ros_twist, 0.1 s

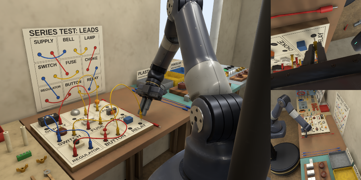R 429 -115 71, -14 63 -77, -98 -18 4, 10. Base. Camera -123 463 467, 67 -65 -34, -70 -72 0

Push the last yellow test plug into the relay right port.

twist: {linear: {x: -0.002, y: 0.006, z: -0.007}, angular: {x: 0.22, y: -0.01, z: 0.01}}
gripper: {position: 0.000}
cmd_vel: {linear: {x: 0.000, y: 0.000}, angular: {z: 0.00}}
